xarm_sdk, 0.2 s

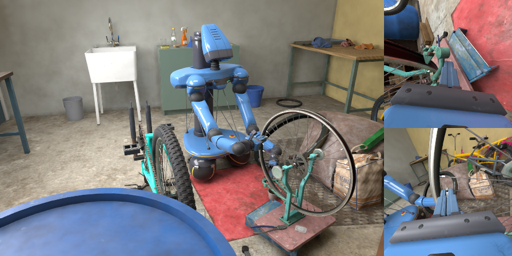R 677 -159 545, -8 100 -3, 99 7 -13, 5. L 701 -98 239, 41 -73 -54, -27 47 -84, 0. Base. Camera 1730 -1417 1270, -76 53 -38, 58 81 -2
right.set_servo_cartesian([677.3, -159.1, 544.6, -102.2, -82.1, 16.5])
right.set_gripper_position(47)
left.set_servo_cartesian([700.9, -98.1, 239.4, -122.9, 0.0, -150.5])
left.set_gripper_position(0)
base.move(0.0, 0.0, 0.0)

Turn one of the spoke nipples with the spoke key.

right.set_servo_cartesian([672.2, -158.9, 547.7, -130.4, -79.8, 45.1])
right.set_gripper_position(0)
left.set_servo_cartesian([701.0, -98.0, 240.3, -122.8, 0.0, -150.4])
